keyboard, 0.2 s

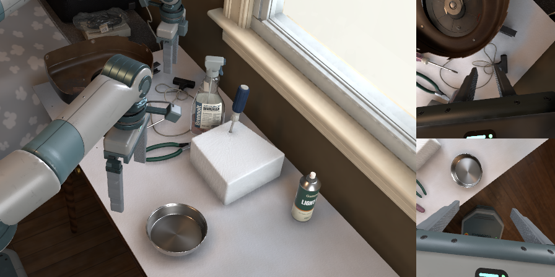R -95 867 779, 0 100 0, -23 0 -97, 128. L -37 1036 1409, 1 100 3, 26 -3 97, 40. Camera 1160, 5 69 72, 100 -7 0

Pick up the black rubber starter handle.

L> d9 f23 w29 k1 e1 j1
